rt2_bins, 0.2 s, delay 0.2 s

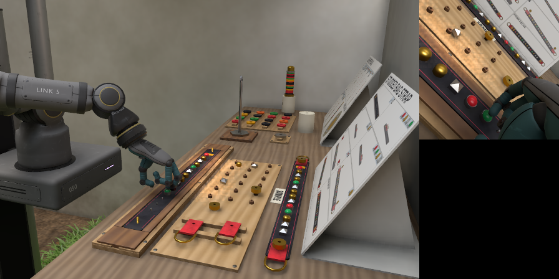R 432 -73 806, 0 0 -100, 100 1 0, 16, tips 14 20 91, 15 59 91, 5 36 62. Base. Camera 778 -741 1140, -32 91 -28, 94 33 1

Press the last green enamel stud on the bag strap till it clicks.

0 129 128 127 128 128 128 204 128 128 128 128 128 128 128 128 128 128 128 128
